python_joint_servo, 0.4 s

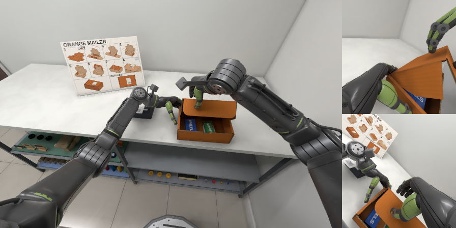R joints 70 24 -57 109 40 -91 50, 525 -32 988, 14 5 -99, 95 28 15, 43, tips 15 18 125, 21 75 125, 4 76 125, -12 76 122, -28 78 109. L joints 45 13 -26 64 81 -70 3, 567 11 858, -39 -70 -59, -87 49 0, 96, tips 15 13 123, 21 -109 123, 3 -108 125, -13 -108 121, -28 -105 101. Torso joints 368. Base. Head 7 46. Camera 103 10 1338, 69 8 -72, 12 -99 0
right.servo_j([1.214, 0.423, -0.998, 1.904, 0.707, -1.583, 0.879])
right.gripper.move(0.043)
right.move_thumb(0.015, 0.018, 0.125)
right.move_index(0.021, 0.075, 0.125)
right.move_middle(0.004, 0.076, 0.125)
right.move_ring(-0.012, 0.076, 0.122)
right.move_little(-0.028, 0.078, 0.109)
left.servo_j([0.788, 0.225, -0.449, 1.115, 1.415, -1.221, 0.046])
left.gripper.move(0.096)
left.move_thumb(0.015, 0.013, 0.123)
left.move_index(0.021, -0.109, 0.123)
left.move_middle(0.003, -0.108, 0.125)
left.move_ring(-0.013, -0.108, 0.121)
left.move_little(-0.028, -0.105, 0.101)
torso.move(0.368)
base.move(0.000, 0.000, 0.000)
head.move(0.120, 0.799)

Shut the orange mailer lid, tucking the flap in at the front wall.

right.servo_j([1.208, 0.424, -1.001, 1.905, 0.699, -1.577, 0.879])
right.gripper.move(0.042)
left.servo_j([0.786, 0.225, -0.449, 1.116, 1.417, -1.223, 0.044])
left.move_thumb(0.015, 0.014, 0.123)
left.move_index(0.021, -0.106, 0.124)
left.move_ring(-0.012, -0.108, 0.121)
left.move_little(-0.028, -0.106, 0.102)
